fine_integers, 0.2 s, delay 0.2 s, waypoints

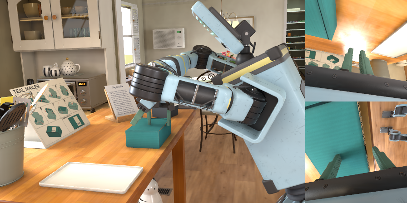R 482 12 995, 1 0 -100, -98 -18 -1, 78. L 494 208 1050, 59 14 -79, -22 98 1, 16. Base. Camera -121 1285 1365, 44 -88 -19, -90 -43 -5
48229,1179,99507,-24088,20038,-188,7764,49409,20816,104962,-2743,24728,1035,1616,0,0,0

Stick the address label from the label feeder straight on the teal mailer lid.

48507,-3184,103592,-23409,19968,-1219,2958,49413,20799,104978,-2749,24708,1028,1616,7,-12,-7
